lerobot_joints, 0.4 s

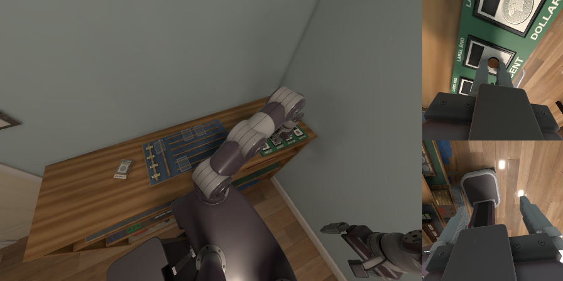R joints -3 -8 19 129 0 40 3, 304 -175 192, 0 0 -100, 0 -100 0, 94. L joints 8 55 7 76 0 42 -6, 552 259 31, 0 1 -100, 3 -100 -1, 19. Torso joints 730. Base. Head 59 56. Camera -21 61 734, 29 47 -83, 85 -52 0
{"right_j1.pos": -3.2, "right_j2.pos": -7.9, "right_j3.pos": 18.5, "right_j4.pos": 129.2, "right_j5.pos": 0.0, "right_j6.pos": 40.2, "right_j7.pos": 3.2, "right_grip.pos": 100, "left_j1.pos": 8.0, "left_j2.pos": 54.7, "left_j3.pos": 6.5, "left_j4.pos": 76.0, "left_j5.pos": -0.4, "left_j6.pos": 42.3, "left_j7.pos": -5.7, "left_grip.pos": 20, "t1.pos": 730.1, "forward.pos": 0.0, "left.pos": 0.0, "turn_left.pos": 0.0, "pan.pos": 58.7, "tilt.pos": 56.3}

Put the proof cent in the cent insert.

{"right_j1.pos": -3.2, "right_j2.pos": -7.9, "right_j3.pos": 18.5, "right_j4.pos": 129.2, "right_j5.pos": 0.0, "right_j6.pos": 40.2, "right_j7.pos": 3.2, "right_grip.pos": 100, "left_j1.pos": 8.0, "left_j2.pos": 55.2, "left_j3.pos": 6.4, "left_j4.pos": 75.5, "left_j5.pos": -0.4, "left_j6.pos": 42.9, "left_j7.pos": -5.7, "left_grip.pos": 18, "t1.pos": 730.1, "forward.pos": 0.0, "left.pos": 0.0, "turn_left.pos": 0.0, "pan.pos": 58.6, "tilt.pos": 56.3}
